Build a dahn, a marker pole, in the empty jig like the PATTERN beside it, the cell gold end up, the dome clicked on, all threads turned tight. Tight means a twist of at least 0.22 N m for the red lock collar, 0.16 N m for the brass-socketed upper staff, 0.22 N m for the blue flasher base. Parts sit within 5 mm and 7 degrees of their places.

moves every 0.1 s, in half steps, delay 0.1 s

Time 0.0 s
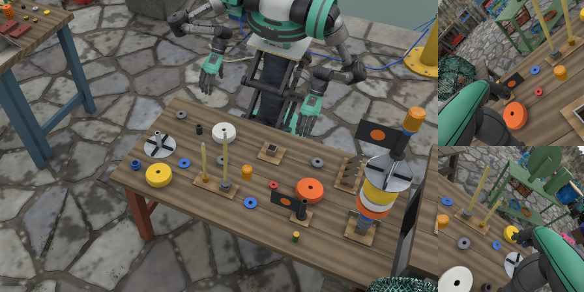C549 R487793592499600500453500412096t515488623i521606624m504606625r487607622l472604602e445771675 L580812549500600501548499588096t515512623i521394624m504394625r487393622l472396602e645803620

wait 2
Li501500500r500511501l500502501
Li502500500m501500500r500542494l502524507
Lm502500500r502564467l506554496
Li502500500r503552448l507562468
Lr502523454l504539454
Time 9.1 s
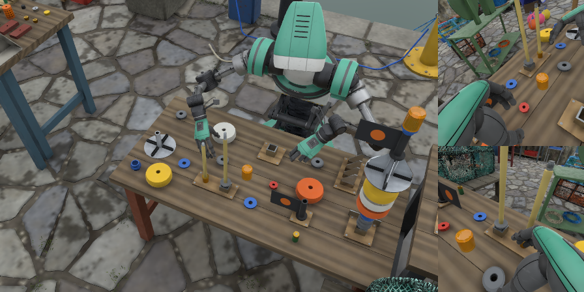C549 R486850554548587491481500402096t515488623i521606624m504606625r487607622l472604602e474845658 L567834523481594527580499560041t515482625i524425626m507425625r490460566l479461560e658836547

L382512461499488502500
L382512461497488503500
L382512461496486501500
L382510461498486501500
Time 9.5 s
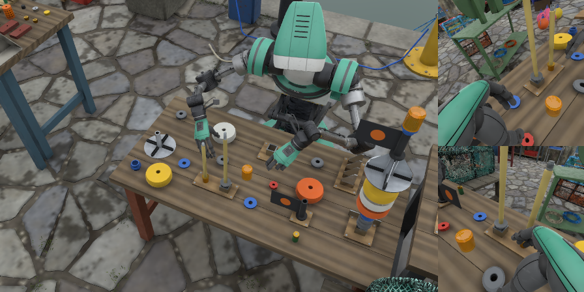C549 R486850554548587491481500402096t515488623i521606624m504606625r487607622l472604602e474845658 L545836515479594526575499566041t515482625i524425626m507425625r490460566l479461560e641835544

L382510461498486501500
L389512464499488502500
L399510467497490503500
L422506475496490501500
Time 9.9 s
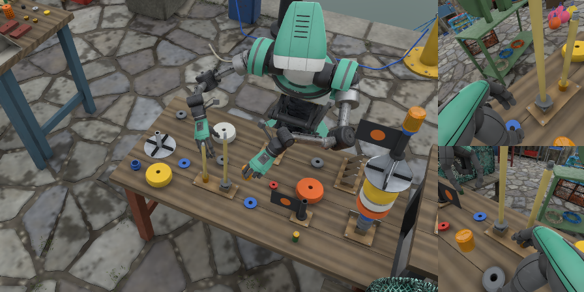C549 R486850554548587491481500402096t515488623i521606624m504606625r487607622l472604602e474845658 L518839506477594524569499573041t515482625i524425626m507425625r490460566l479461560e614827545

L445504483498492501500
L472502491
L491500498
hold
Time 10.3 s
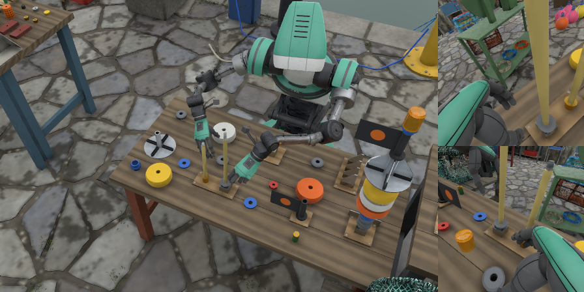C549 R486850554548587491481500402096t515488623i521606624m504606625r487607622l472604602e474845658 L508840503476595522566499575041t515482625i524425626m507425625r490460566l479461560e607823547

L500500500
hold
L497500503
L487508518
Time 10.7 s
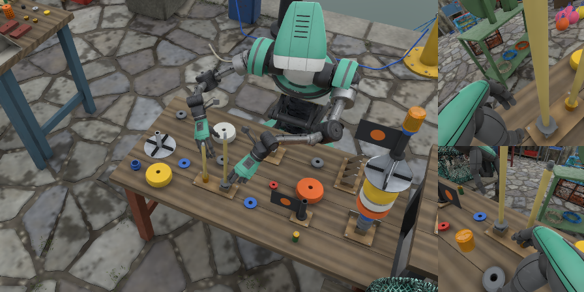C549 R486850554548587491481500402096t515488623i521606624m504606625r487607622l472604602e474845658 L508841503476595522565500576041t515482625i524425626m507425625r490460566l479461560e607823548

L477518536498500501500t500496500i500504500m500503500
L467522543t500494500i500506500m500505500
L460522543i500506500
L465518535t500495500i500506500m500505500e482502509
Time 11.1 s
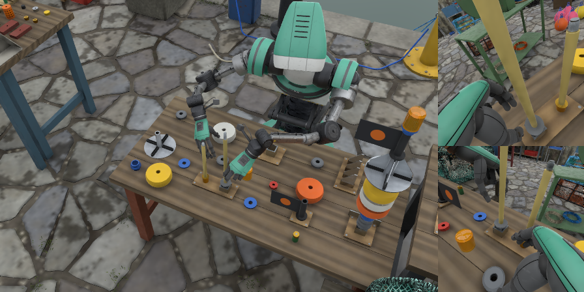C549 R486850554548587491481500402096t515488623i521606624m504606625r487607622l472604602e474845658 L501845511475595521565500576032t515477625i524430626m507429625r490460566l479461560e604826550

L474514524t500496500i500506500m500505500
L487506512t500496500i500506500m500505500
Lt500495500i500506500m500505500
Lt500495500i500506500m500505500
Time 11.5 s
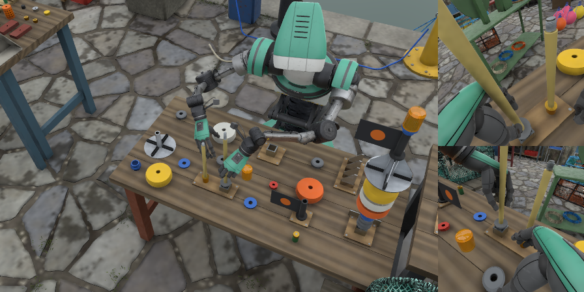C549 R486850554548587491481500402096t515488623i521606624m504606625r487607622l472604602e474845658 L497847514475595521565500576021t515472625i524437626m507435625r490460566l479461560e602826551

L500500500t500495500i500506500m500505500
Lt500495500i500507500m500505500
Lt500495500i500507500m500503500
Lt499495500i500507499m500499500
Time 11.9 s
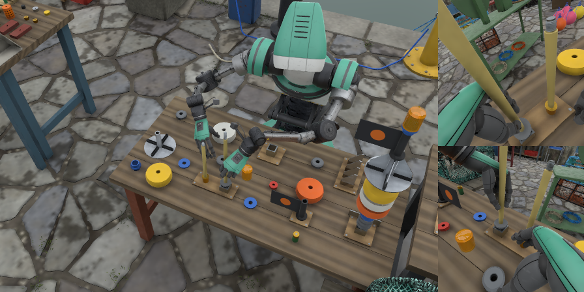C549 R486850554548587491481500402096t515488623i521606624m504606625r487607622l472604602e474845658 L497847514475595521565500576010t516467625i524444626m507440626r490460566l479461560e602826551

Lt500496499i499503499m499502499r500500499l500500499
Lt501491497i499504498m499505498r500500498l500500498
Lt501490496m499507497r500500497l501500497
Lt501489497i499506498m500508498r500500497
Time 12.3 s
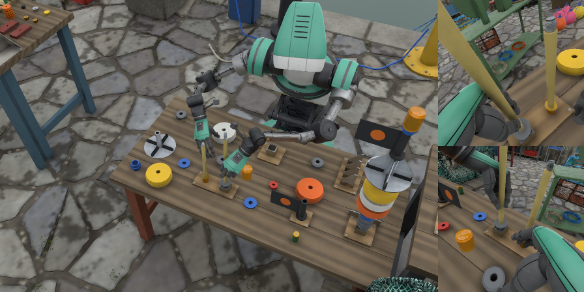C549 R486850554548587491481500402096t515488623i521606624m504606625r487607622l472604602e474845658 L497847514475595521565500576007t515465624i524445626m506440625r490460564l479461558e602826551

Lt501490497r500500497l501499497
Lm500507498r500500497
Lt501489497r500500497l500500498
Lr500500497l500500498
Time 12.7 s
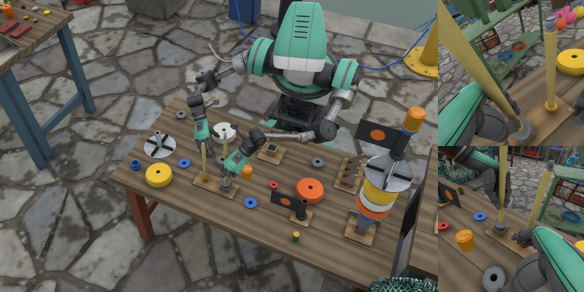C549 R486850554548587491481500402096t515488623i521606624m504606625r487607622l472604602e474845658 L497847514475595521565500576007t515465625i524446626m506441626r490460561l479460555e602826551

hold
Lt501488496i498506498m500507497r500499497l500499498
Ll500499498
L501494502l500499498
L501474502r500499499
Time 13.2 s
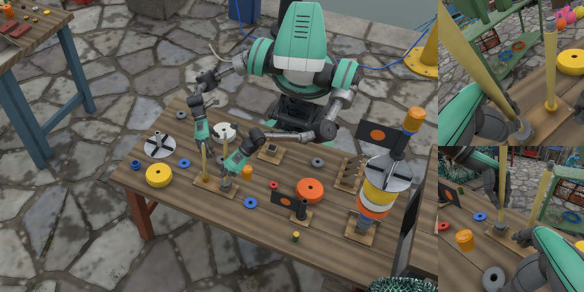C549 R486850554548587491481500402096t515488623i521606624m504606625r487607622l472604602e474845658 L497847514475595521565500576007t515465625i524446626m507441626r490460557l478459552e602826551

L501446502
L506420505501502502500t502486496m499508497r499499499l500499499
L518408511500506500500t502485495i498506497m499508496r499499499
L547418524500520500500i498507497m499509496
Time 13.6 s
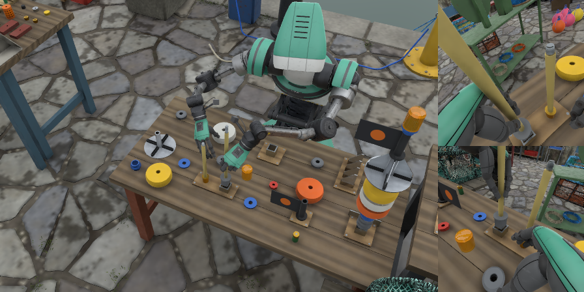C549 R486850554548587491481500402096t515488623i521606624m504606625r487607622l472604602e474845658 L499833515476595522567500574006t515465625i524447626m506441626r490458556l478458551e601820550

L576432538500534500500r500498499
L591446548500544500500t502485495e564512471
L591454555501552498500e560510476
L583466555501556498500e546510485
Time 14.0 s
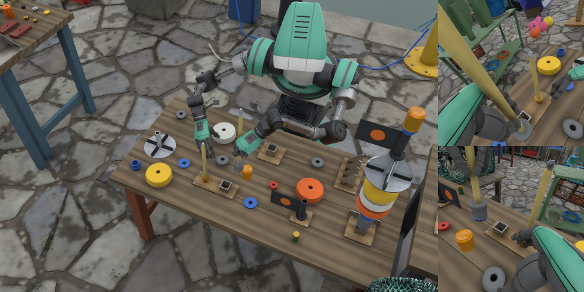C549 R486850554548587491481500402096t515488623i521606624m504606625r487607622l472604602e474845658 L516821525483595527586501551006t515465625i524447625m506441625r490457555l478458551e613821544

L572478554501558498500e533512492
L563490550501558498500
L556502548501558498500
L548510549501558498500
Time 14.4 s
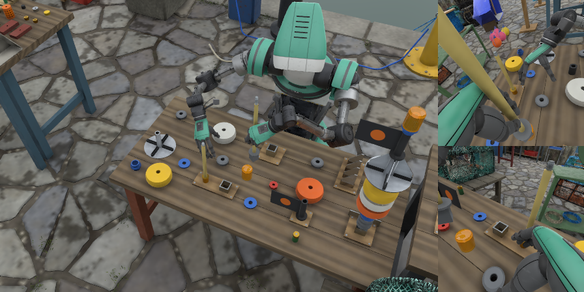C549 R486850554548587491481500402096t515488623i521606624m504606625r487607622l472604602e474845658 L529819535494595531599500517006t516465625i524447625m506441625r490457555l478458551e618824543

L541514548501558498500
L537518548502558499500
L532522547502558499500e508500498
L529524542501554498500e517486493
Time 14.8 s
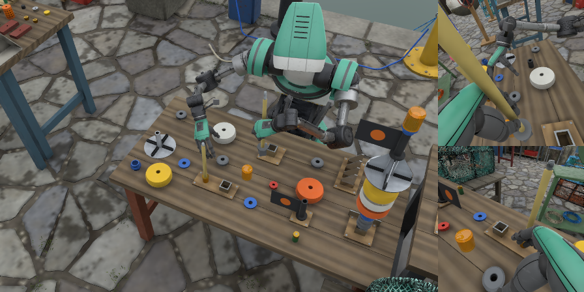C549 R486850554548587491481500402096t515488623i521606624m504606625r487607622l472604602e474845658 L539823546509595530595500469006t516465625i524447625m506441625r490457555l478458551e620827543

L525524536501550498500e515480494
L520522534502542499500t500485495e509484495
L515516529502534499500e505486496
L510512520502526499500e503488497
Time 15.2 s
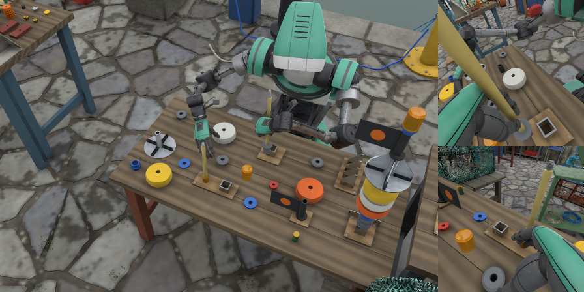C549 R486850554548587491481500402096t515488623i521606624m504606625r487607622l472604602e474845658 L543828553518595526582500443006t515465625i524447625m506441625r490457555l478458551e622824542

L508506512502518499500e501490498
L504500507
hold
hold
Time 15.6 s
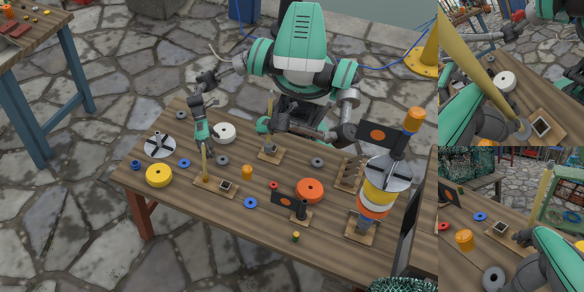C549 R486850554548587491481500402096t515488623i521606624m504606625r487607622l472604602e474845658 L545830555521595525576500435006t515465625i523447625m506441625r490457555l478458551e622823542

hold
L513502517499504502500
L527508536499506502500
L533510542501506504500
L533508540501508504500
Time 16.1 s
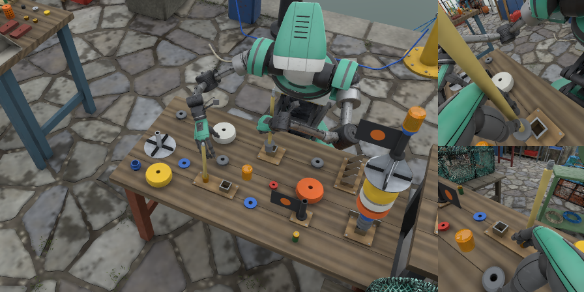C549 R486850554548587491481500402096t515488623i521606624m504606625r487607622l472604602e474845658 L547831558520595524574501433006t515465625i523447625m506441625r490457555l478458551e625825542

L524512531501506504500
L514514519
L507510508
L501500504500502500500
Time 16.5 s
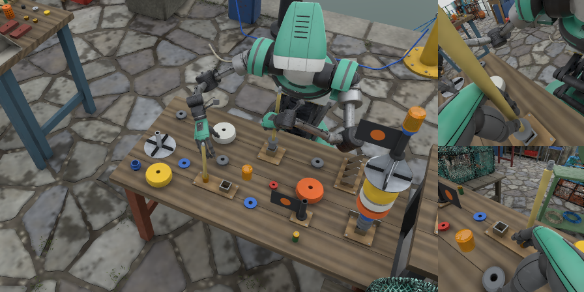C549 R486850554548587491481500402096t515488623i521606624m504606625r487607622l472604602e474845658 L553835565519595524572503430006t515465625i523447625m506441625r490457555l478458551e631830543

hold
hold
L499496498
L499498498500502500500
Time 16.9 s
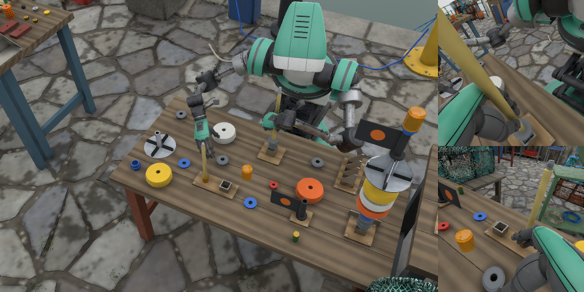C549 R486850554548587491481500402096t515488623i521606624m504606625r487607622l472604602e474845658 L553835565519595524571503430006t515465625i523447625m506441625r490457555l478458551e630830543

L499502498
L498504501
L500506500
L501508502
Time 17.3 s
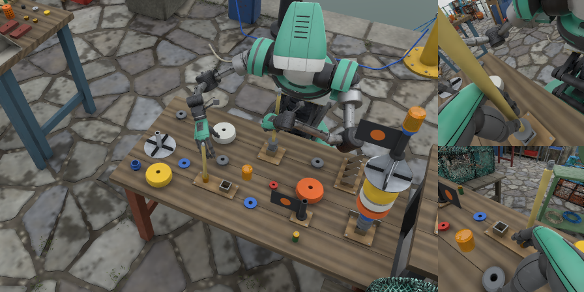C549 R486850554548587491481500402096t515488623i521606624m504606625r487607622l472604602e474845658 L552836565519595523571503429006t515465625i523447625m506441625r490457555l478458551e630831543

L501506502
L500502500
hold
hold
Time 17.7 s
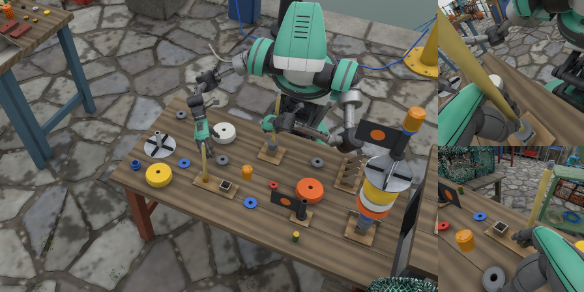C549 R486850554548587491481500402096t515488623i521606624m504606625r487607622l472604602e474845658 L552838565519595523571503429006t515465625i523447625m506441625r490457555l478458551e631832543

L501496502
Li499506498
hold
hold
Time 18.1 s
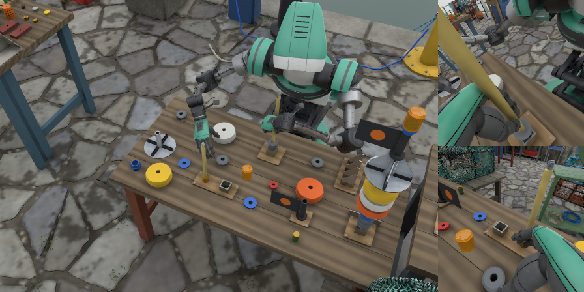C549 R486850554548587491481500402096t515488623i521606624m504606625r487607622l472604602e474845658 L552838565519595523571503429006t515465625i524447626m506441625r490457555l478458551e631832543

hold
L502494501
hold
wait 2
L500500500500492500500
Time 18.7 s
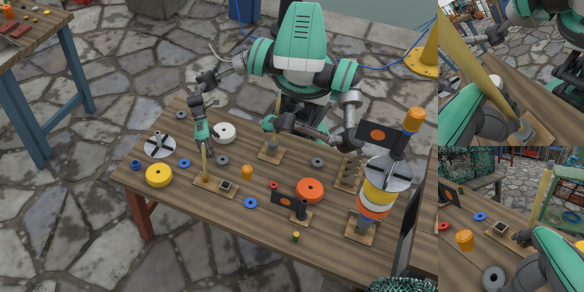C549 R486850554548587491481500402096t515488623i521606624m504606625r487607622l472604602e474845658 L553838565519595523571503429006t515465625i524447626m506441625r490457555l478458551e631832543

L501504502500486500500
L502514501498484501500
L502522501498488501500e525508501
L500528500500494500500
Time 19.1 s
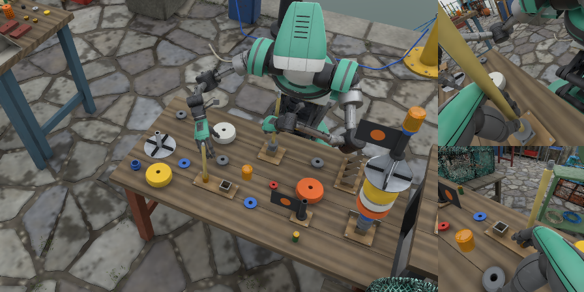C549 R486850554548587491481500402096t515488623i521606624m504606625r487607622l472604602e474845658 L553840565517595524576503435006t515465624i524447626m506441625r490457555l478458551e634833543

L500530500t501488496i499504498m500507497
L500518500t500496499i500501500m500503499
Lt500501500i500499500m500499500
Lt500501500i500498500m500499500
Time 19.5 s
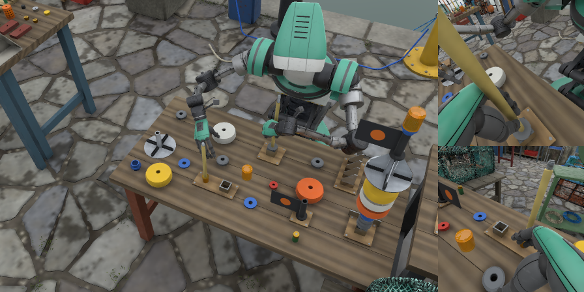C549 R486850554548587491481500402096t515488623i521606624m504606625r487607622l472604602e474845658 L553846565517595525578503437007t514466625i524447626m506440626r490457555l478458551e636836544

Lt500502500i500498500m500498500
Lt500502500i500497500m500498500
Lt500505500i500493500m500494500r500501501l500501501
L501498502t501506500i499488500m500492500r500501502
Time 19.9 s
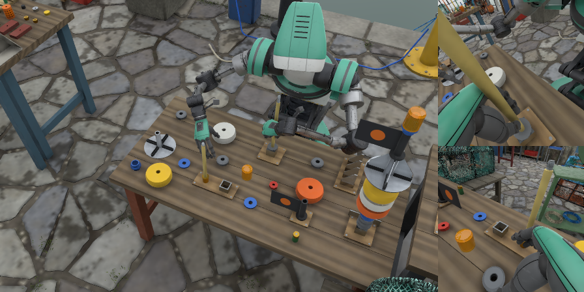C549 R486850554548587491481500402096t515488623i521606624m504606625r487607622l472604602e474845658 L553846565517595525578503437012t514468625i524444626m506438626r490457555l478458551e636836544

Lm500495500r500502506l500501504
Li500494500m500499500r500501504l501502506
Lr500502507
Ri499500500m500493500r500499500 Lr500501505l500500503
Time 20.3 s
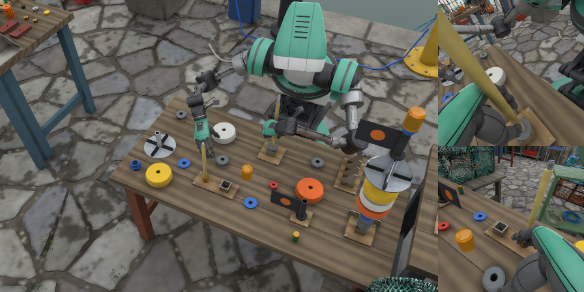C549 R486850554548587491481500402096t515488623i521606624m504606625r487607622l472604602e474845658 L553846565517595525578503437026t515473625i524433626m506432626r490459561l478460556e636835544

Ri497500500m500467494r500480501l501492504 Lr500501504l500500502
Ri495500500m501444473r501448487l503463506 Lr500500502
Ri495500500m502448456r502437457l507439486 Lt500499500
Rm502471460r502457447l506445457 Ll501500501
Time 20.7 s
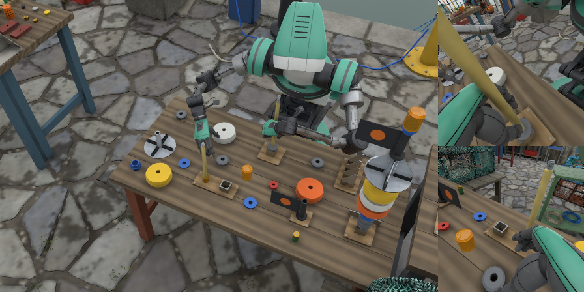C549 R486850554548587491481500402080t515488623i517605624m505561610r488569617l473581609e474845658 L553846565517595525578503437026t515474625i524433626m506433626r490460565l478460558e636835544

Rm501491477r502485460l505472453
Rm501497492r501498486l501496471
Rm500500494r500500498l500501491 Ll500501501
Rm500500496r500500498l500501497
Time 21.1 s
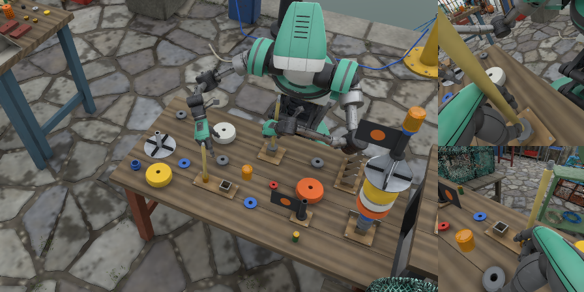C549 R486850554548587491481500402071t515488623i515605624m506543578r490540570l479539562e474845658 L553846565517595525578503437025t515473625i524433626m506433626r490460566l479460559e636835544

Rr500500498l500500498
Rr500500498
Rr500500498
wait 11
R501516504t500502501i500494502 L486494481t500501500i500499500
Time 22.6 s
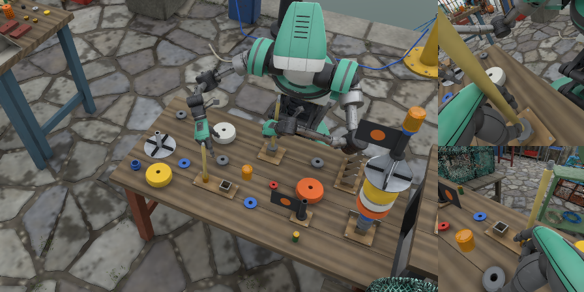C549 R486850554548587491481500402072t515488623i515605624m506543574r490540566l479539559e474845658 L553846565517595525578503437025t515473625i524433626m506433626r490460566l478461560e636835544

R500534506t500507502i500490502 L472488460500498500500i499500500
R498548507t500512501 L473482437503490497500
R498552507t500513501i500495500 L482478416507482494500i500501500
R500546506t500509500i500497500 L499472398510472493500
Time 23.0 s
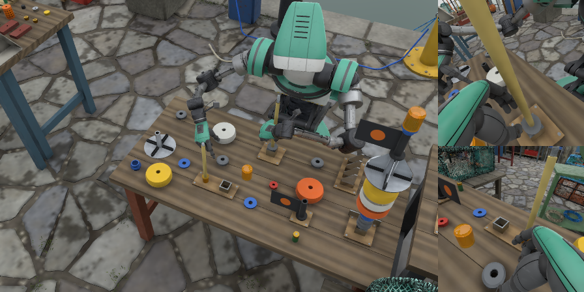C549 R486858555548587491481500402059t515495624i515596626m506543574r490540566l479539559e476848662 L548843555517595528581503441026t515474625i523433626m506433626r490460566l478461560e630831543

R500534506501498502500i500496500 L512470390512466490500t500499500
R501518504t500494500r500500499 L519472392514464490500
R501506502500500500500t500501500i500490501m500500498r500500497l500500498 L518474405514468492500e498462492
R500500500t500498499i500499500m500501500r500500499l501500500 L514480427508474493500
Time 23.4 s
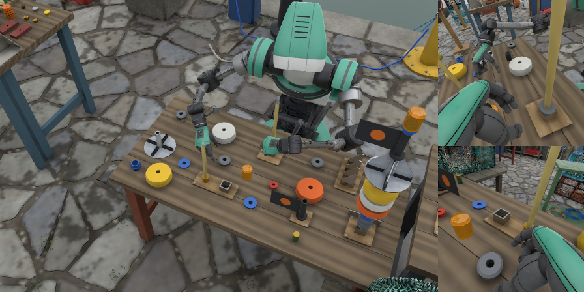C549 R486864556547588492482500402051t515502626i515592626m506543574r490540566l479539559e477849664 L550838535516590540592501460025t515473625i524433626m506433626r490460566l478461560e630826541

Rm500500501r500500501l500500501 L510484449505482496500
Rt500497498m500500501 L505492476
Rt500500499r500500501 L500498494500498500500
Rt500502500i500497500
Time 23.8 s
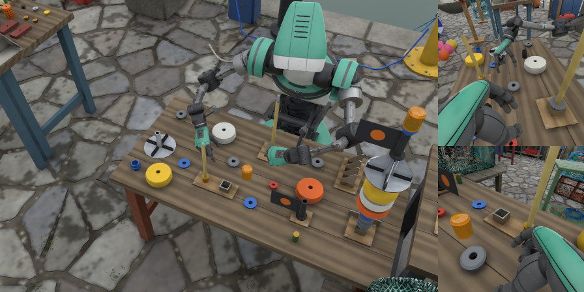C549 R486865556548588491482500402052t515500625i515591626m506544575r490540566l479539560e477849664 L552835523513587547596500473024t515473625i524433626m506433626r490460566l478461560e629821541

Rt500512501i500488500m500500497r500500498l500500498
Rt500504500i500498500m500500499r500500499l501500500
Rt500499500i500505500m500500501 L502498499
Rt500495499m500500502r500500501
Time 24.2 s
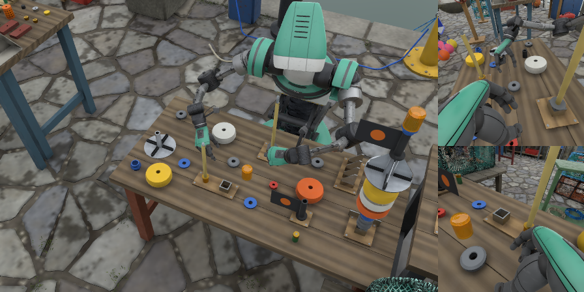C549 R486864556548588491482500402041t515507625i515583626m506544573r490540565l478539559e477849664 L552835523513588546596500473024t515473625i524433626m506433626r490460566l478461560e629821541

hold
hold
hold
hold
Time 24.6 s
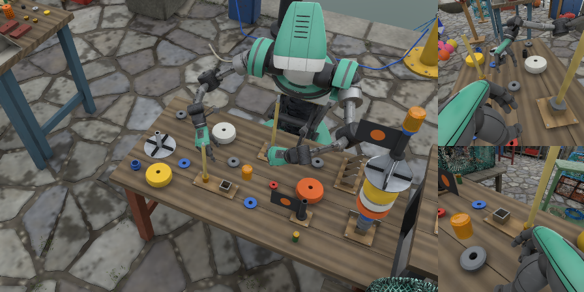C549 R486864556548588491482500402050t515502624i515591626m506544574r490540566l479539560e477849664 L552835523513588546596500473024t515473625i524433626m506433626r490460566l478461560e629821541

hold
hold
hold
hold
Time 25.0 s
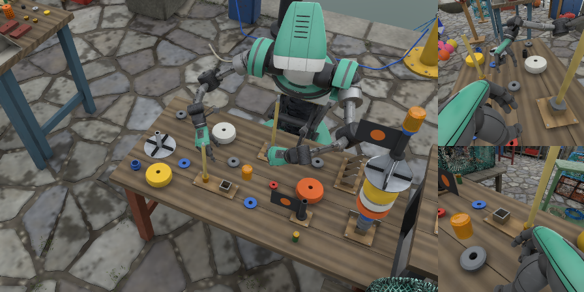C549 R486864556548588491482500402050t515502624i515592626m506544574r490540566l479539560e477849664 L552835523513588546596500473024t515473625i524433626m506433626r490460566l478461560e629821541

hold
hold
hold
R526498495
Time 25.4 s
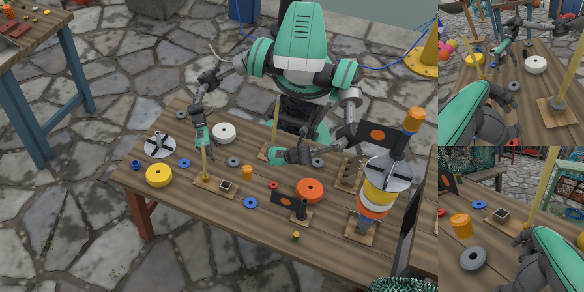C549 R486864556548588491482500402050t515502624i515592626m506544574r490540566l479539560e477849664 L552835523513588546596500473024t515473625i524433626m506433626r490460566l478461560e629821541

R552498487
R566504483
R568516484t500504500i500499499
R557534488t500506500i500497499
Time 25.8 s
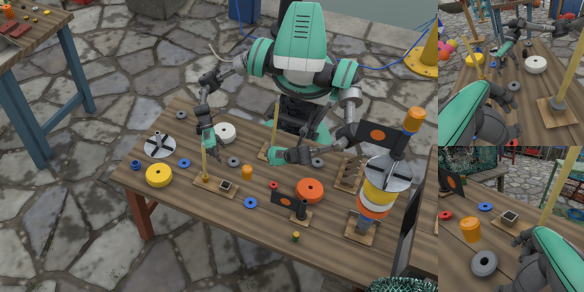C549 R497865553547588491482500402050t515502624i515592626m506544574r490540566l479539560e479851661 L552835523513588546596500473024t515473625i524433626m506433626r490460566l478461560e629821541

R540548493t500506500i500496500
R528546496t500506500i500494500
R520536498t500505500i500494500
R510520499t500505500i500495500
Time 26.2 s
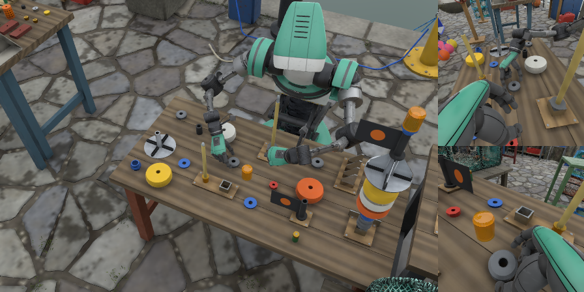C549 R505875552548587492482500402041t515509624i515586625m506544574r490540566l479539560e482855662 L552835523513588546596500473024t515473625i524433626m506433626r490460566l478461560e629821541

Rt500504500i500495500
Rt500503500i500495500
Rt500502500i500496500
Rt501511499i501488499m500500498r500501498l500500498
Rt501520497i502480497m500500497r500500497l500500497
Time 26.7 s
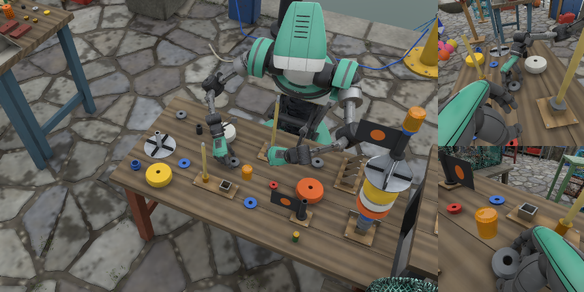C549 R506876551548587491482500402035t515513624i515582625m506544574r490540566l479539560e482856662 L552835523513588546596500473024t515473625i524433626m506433626r490460566l478461560e629821541

Rt501523496i502477496m500500497
Rt501524496i502476496m500500497r500500497l501500497
Ri502475496m500500497r500500497
Rm500500497l501501498
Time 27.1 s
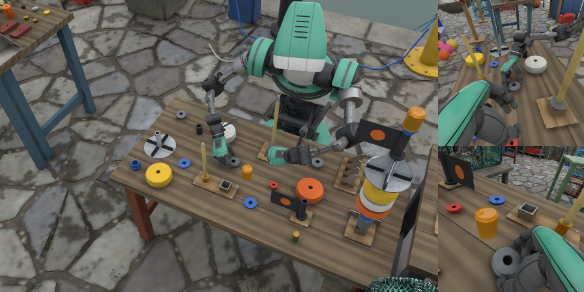C549 R506876551548587491482500402033t515514624i515580625m506544570r490540562l479539556e482856662 L552835523513588546596500473024t515473625i524433626m506433626r490460566l478461560e629821541

Rt502524496m500500497r500500497l500500498
hold
Rm500500497r500500497l500500498
hold
R502494501m500500497r500501498l500501498
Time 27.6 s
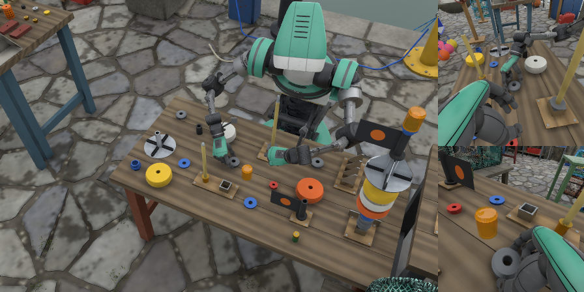C549 R506876551548587491482500402034t515513624i515580625m506544566r491540558l479540553e482856662 L552835523513588546596500473024t515473625i524433626m506433626r490460566l478461560e629821541

R501474502
R499446504
R496416522500494500500m500501498r499501499l500501499 L501498502
R493396540500490500500
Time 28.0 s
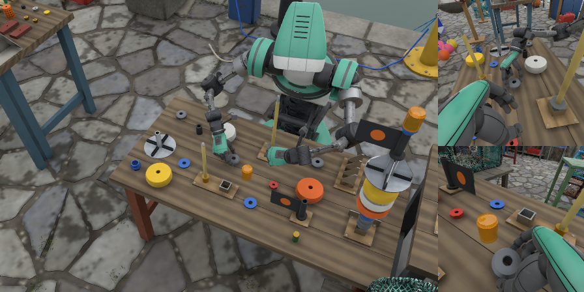C549 R505866553548588492483501401034t515513624i515580625m506544564r490541557l479540552e479853661 L552835523513588546596500473024t515473625i524433626m506433626r490460566l478461560e629821541

R494386550500486500500
R495386556500482500500r500502499l500501500
R500386556499480498500
R506384555499478498500
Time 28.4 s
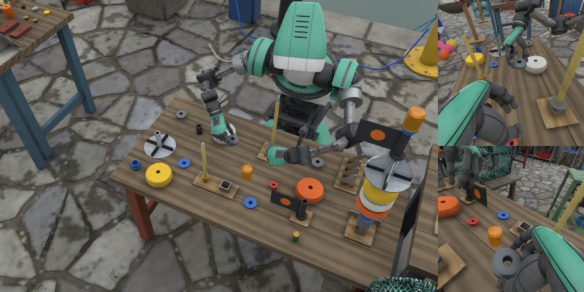C549 R504846563548588497493500400034t515513624i515580625m506545562r490542556l478542551e475846663 L552835523513588546596500473024t515473625i524433626m506433626r490460566l478461560e629821541

R516382547500476500500
R526382538500474500500
R540382522499474498500
R552384506501474498500
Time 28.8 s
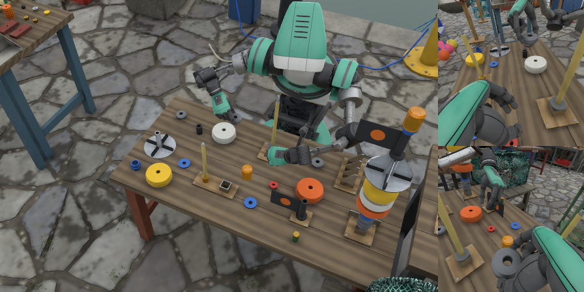C549 R509821573548588505510500401034t514513624i515580625m506545562r490543556l478542551e471838658 L552835523513588546596500473024t515473625i524433626m506433626r490460566l478461560e629821541

R562388490502478499500
R567392478500482500500
R570396469500486500500
R570402463500488500500e523418416
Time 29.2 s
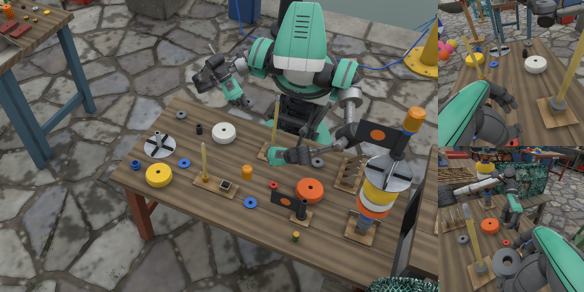C549 R524796569547587514526501404034t514513624i515580625m506545562r490543556l478542551e473822630 L552835523513588546596500473024t515473625i524433626m506433626r490460566l478461560e629821541

R566410462498490501500e526418434
R558418464498492499500e533430440
R546436472
R532458480499498498500
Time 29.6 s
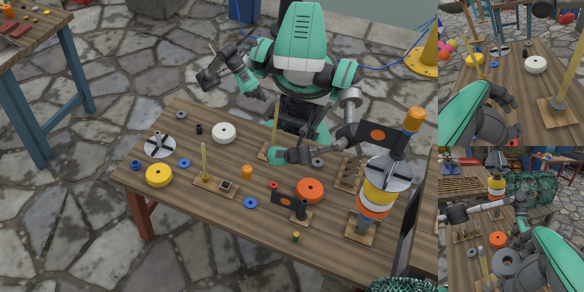C549 R535780562546588516532501405034t514513624i515580625m506545562r490543556l478542551e478809619 L552835523513588546596500473024t515473625i524433626m506433626r490460566l478461560e629821541

R516476491
R504490499
hold
hold
